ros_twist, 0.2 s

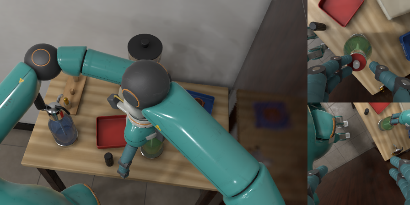R 289 -118 528, -1 -1 -100, 100 -6 -1, 109, tips 0 -64 146, 12 62 147, -12 62 147. L 503 -30 225, 1 1 -100, 96 -27 1, 30, tips 0 28 148, 12 -20 149, -12 -19 148. Base. Camera 62 -255 1142, 47 25 -85, 53 -85 4

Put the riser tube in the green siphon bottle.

right_twist: {linear: {x: 0.000, y: 0.000, z: 0.000}, angular: {x: 0.00, y: 0.00, z: 0.00}}
right_gripper: {position: 0.094}
right_thumb: {thumb_x: 0.000, thumb_y: 0.025, thumb_z: 0.000}
right_index: {index_x: 0.000, index_y: -0.046, index_z: 0.000}
right_middle: {middle_x: 0.000, middle_y: -0.046, middle_z: 0.000}
left_twist: {linear: {x: 0.001, y: 0.001, z: 0.015}, angular: {x: 0.00, y: 0.00, z: 0.00}}
left_gripper: {position: 0.107}
left_thumb: {thumb_x: 0.000, thumb_y: 0.068, thumb_z: -0.019}
left_index: {index_x: 0.000, index_y: -0.087, index_z: -0.016}
left_middle: {middle_x: 0.000, middle_y: -0.081, middle_z: -0.017}
cmd_vel: {linear: {x: 0.000, y: 0.000}, angular: {z: 0.00}}
